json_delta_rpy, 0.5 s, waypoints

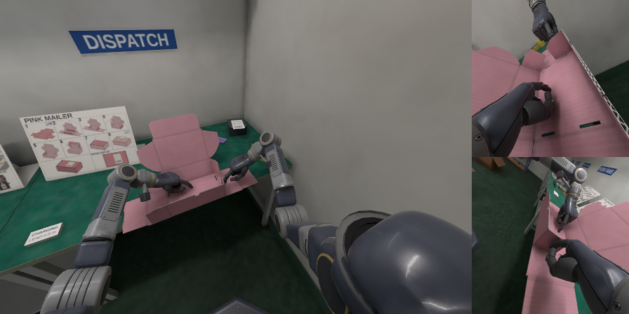R 546 -238 835, 2 11 -99, 26 96 11, 0, tips 33 78 94, 29 108 122, 5 40 64, -10 38 59, -22 37 54. L 611 28 802, 3 -12 -99, -24 96 -12, 0, tips 33 -78 95, 29 -109 121, 5 -40 64, -10 -37 59, -22 -38 55. Base. Camera 109 -36 1387, 69 -31 -65, -41 -91 0

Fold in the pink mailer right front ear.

{"right": {"position": {"x": 1.0, "y": 47.6, "z": -14.1}, "rotation": {"roll": -0.1, "pitch": -0.2, "yaw": 17.9}, "thumb": {"thumb_x": -0.6, "thumb_y": -0.5, "thumb_z": 0.7}, "index": {"index_x": 0.5, "index_y": 2.2, "index_z": -1.0}, "middle": {"middle_x": 0.0, "middle_y": 0.0, "middle_z": -0.2}, "ring": {"ring_x": 0.1, "ring_y": -0.6, "ring_z": 0.8}, "little": {"little_x": 0.5, "little_y": 0.1, "little_z": 0.7}}, "left": {"position": {"x": -3.5, "y": 4.8, "z": -12.9}, "rotation": {"roll": 2.8, "pitch": 0.8, "yaw": -0.3}, "thumb": {"thumb_x": 0.0, "thumb_y": -0.7, "thumb_z": -0.3}, "index": {"index_x": -1.7, "index_y": 18.7, "index_z": 4.7}, "middle": {"middle_x": 0.2, "middle_y": 0.1, "middle_z": 0.7}, "ring": {"ring_x": 0.0, "ring_y": 0.0, "ring_z": -0.2}, "little": {"little_x": 0.1, "little_y": 0.0, "little_z": 0.1}}, "base": {"forward": 0.2, "left": 0.1, "turn_left": 0.0}}
